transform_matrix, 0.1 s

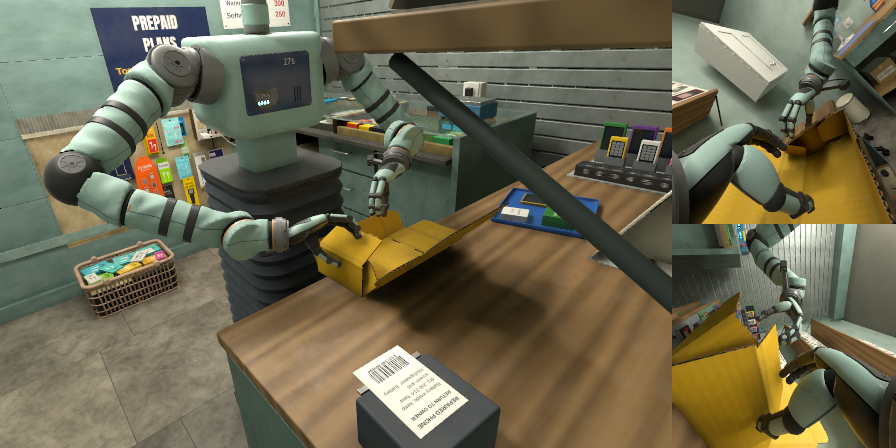R 429 -100 940, 65 47 -60, 1 78 63, 53, tips 13 6 104, 18 71 105, 3 72 105. L 390 29 964, 22 -36 -91, -42 80 -42, 62, tips 13 -2 104, 17 -77 105, 3 -77 105. Base. Camera 955 -521 1311, -72 55 -43, 63 78 -6
right matrix: -0.759 0.014 0.651 0.429 0.418 0.777 0.471 -0.100 -0.499 0.630 -0.595 0.940; gripper: 0.053; thumb: 0.013 0.006 0.104; index: 0.018 0.071 0.105; middle: 0.003 0.072 0.105
left matrix: -0.880 -0.424 0.215 0.390 -0.475 0.801 -0.364 0.029 -0.018 -0.423 -0.906 0.964; gripper: 0.062; thumb: 0.013 -0.002 0.104; index: 0.017 -0.077 0.105; middle: 0.003 -0.077 0.105
base: 0.000 0.000 0.000

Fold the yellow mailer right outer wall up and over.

right matrix: -0.759 0.015 0.651 0.429 0.418 0.778 0.469 -0.100 -0.499 0.628 -0.597 0.940; gripper: 0.052; index: 0.018 0.069 0.106; middle: 0.004 0.072 0.105
left matrix: -0.830 -0.497 0.253 0.375 -0.556 0.704 -0.442 0.014 0.041 -0.507 -0.861 0.968
